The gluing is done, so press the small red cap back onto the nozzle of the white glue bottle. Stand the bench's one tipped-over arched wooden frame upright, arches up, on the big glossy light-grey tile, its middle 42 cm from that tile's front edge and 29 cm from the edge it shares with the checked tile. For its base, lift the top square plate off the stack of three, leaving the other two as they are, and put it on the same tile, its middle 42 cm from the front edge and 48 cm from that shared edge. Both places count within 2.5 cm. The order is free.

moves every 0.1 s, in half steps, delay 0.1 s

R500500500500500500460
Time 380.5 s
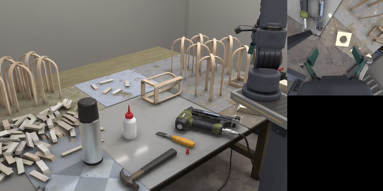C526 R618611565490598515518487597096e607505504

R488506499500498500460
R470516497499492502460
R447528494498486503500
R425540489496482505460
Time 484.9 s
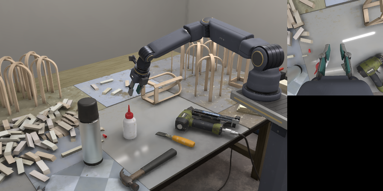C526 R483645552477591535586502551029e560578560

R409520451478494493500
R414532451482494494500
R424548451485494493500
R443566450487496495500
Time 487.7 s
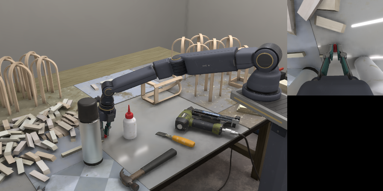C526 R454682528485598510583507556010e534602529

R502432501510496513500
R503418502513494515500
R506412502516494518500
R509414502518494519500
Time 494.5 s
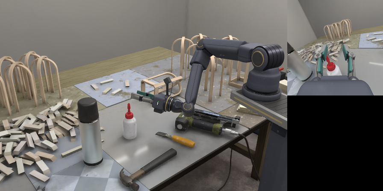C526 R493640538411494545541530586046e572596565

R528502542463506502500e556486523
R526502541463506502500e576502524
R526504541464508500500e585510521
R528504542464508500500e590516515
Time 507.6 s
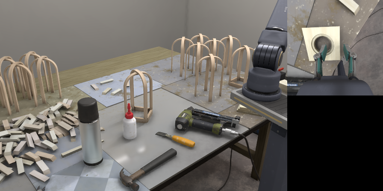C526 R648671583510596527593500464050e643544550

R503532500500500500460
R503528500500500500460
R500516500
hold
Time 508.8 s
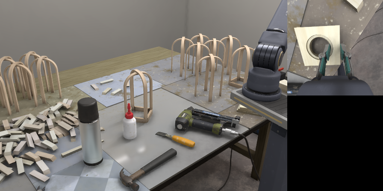C526 R648677583510596527593500464029e645548551

R478434498500496500500
R458426495500490500500
R431442491500482500500
R407464488499478502500
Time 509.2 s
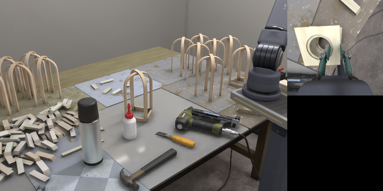C526 R644664582510596528595500468029e638537548

R397476488500476500500
R396482487500474500500
R396484490499474502500e433482508
R394486496499476502500
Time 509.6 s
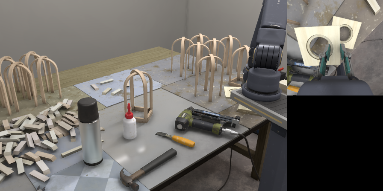C526 R619657579504596529599500488029e622529548

R395492501500476500500
R396496510500476500500
R397500518499476502500
R398504527500476503500
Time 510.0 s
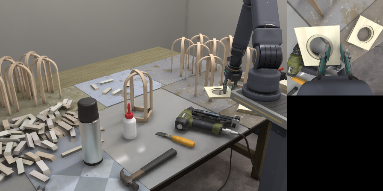C526 R596655580499596529600499506029e604528550

R400510531502476501500
R402514538500478500500
R406518546500480500500
R411520549502480501500
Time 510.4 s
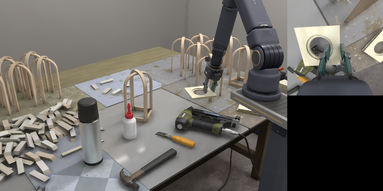C526 R576657586494596528598500521029e590531551

R412520551502480501500
R411522552500482500500
R412530551500482500500
R420540547502484501500
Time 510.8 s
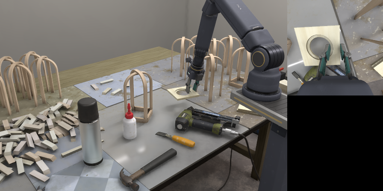C526 R554663599490596526593500537029e566544551

R436548539502490501500
R453552527502494501500e478560518
R472544516e492546517
R487530510
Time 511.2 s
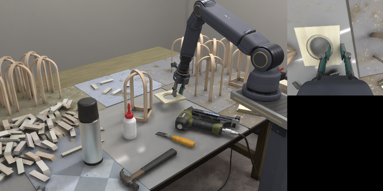C526 R541674606488596526590500544029e559557553

R495516506
hold
hold
hold
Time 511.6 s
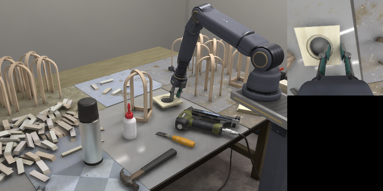C526 R539677607487596526590500544029e559559554

R500512500
R500526500
R500528500
R501520498500500500517
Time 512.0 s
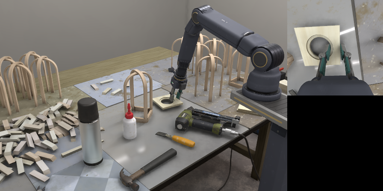C526 R540680607487596526590500544029e559563555

R501510498
hold
hold
hold
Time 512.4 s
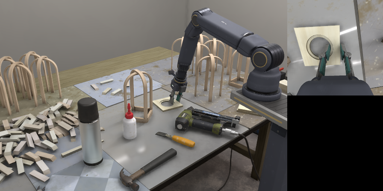C526 R540682607487596526590500544035e559564556

hold
hold
hold
R500480500
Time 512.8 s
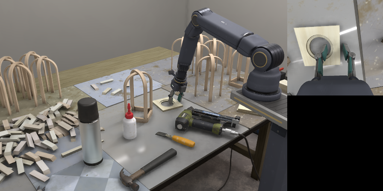C526 R540682607487596526590500544046e559564556

R501458498500500500540
R509440482500500500540
R518428464499500502540
R529428447499500502540
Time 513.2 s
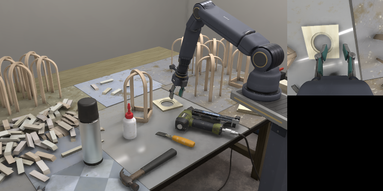C526 R542670603487596526590500544047e561551552

R535438439498500499540
R534448440498500499540
R529458449500500500536
R521470463
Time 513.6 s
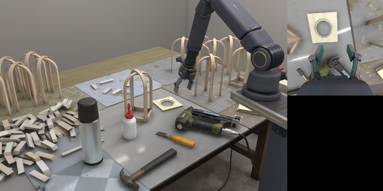C526 R549658591487595527590500544077e569536546

R514480475498500499500
R507490488
hold
hold
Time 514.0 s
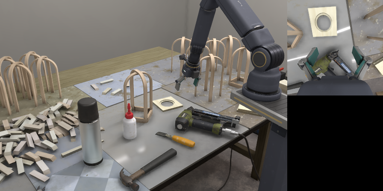C526 R551655587487596526590500544096e570532544

hold
hold
hold
hold
